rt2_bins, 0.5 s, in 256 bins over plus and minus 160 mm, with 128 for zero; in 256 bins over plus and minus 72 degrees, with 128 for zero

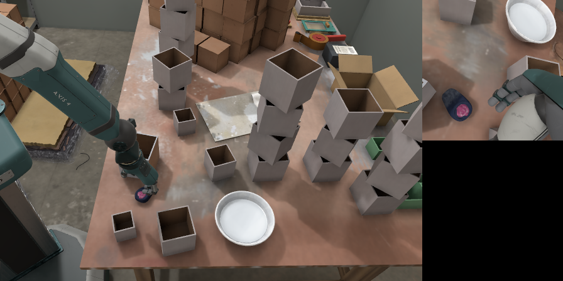R 270 408 922, -45 -19 -87, 73 48 -49, 60, tips 15 10 124, 21 84 125, 4 85 125. Base. Camera 775 180 1709, -46 48 -74, 65 75 8

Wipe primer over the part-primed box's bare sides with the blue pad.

0 118 145 136 116 136 107 91 128 122 128 129 130 128 128 128 128 128 128 128
